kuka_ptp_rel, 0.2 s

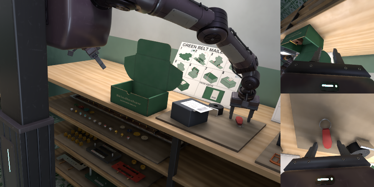R joints 73 31 -120 30 -34 27 85, 668 -403 825, 31 14 -94, -40 92 0, 66. L joints -21 32 17 130 -71 -37 58, 414 233 960, 54 -31 -79, 49 87 0, 40. Torso joints 812. Base. Camera -464 -748 1282, 73 60 -33, 65 -75 8

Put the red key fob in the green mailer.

R: PTP_REL {A1 -0.09, A2 -0.44, A3 -0.24, A4 -0.78, A5 -0.07, A6 0.55, A7 0.00}
R: GRIP(25.8)
L: PTP_REL {A1 0.07, A2 0.02, A3 -0.01, A4 -0.08, A5 -0.03, A6 0.03, A7 0.01}
